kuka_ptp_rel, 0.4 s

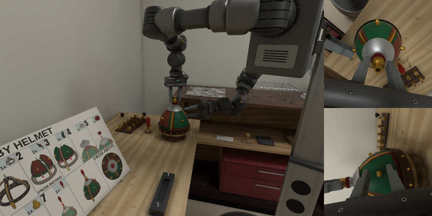R joints 34 19 -112 94 62 -31 -67, 467 1 134, 83 49 -25, -11 -31 -95, 36. L joints 89 11 -108 94 -72 -3 138, 498 86 226, 0 0 -100, 58 81 0, 36. Torso joints 916. Base. Camera -80 914 524, 59 -74 -33, -78 -63 1

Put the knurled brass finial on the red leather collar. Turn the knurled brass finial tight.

R: PTP_REL {A1 0.01, A2 -0.07, A3 0.03, A4 -0.11, A5 -0.10, A6 -0.04, A7 0.09}
R: GRIP(7.6)
L: PTP_REL {A1 -0.03, A2 0.06, A3 0.06, A4 -0.11, A5 -0.03, A6 0.03, A7 0.20}
L: GRIP(13.0)
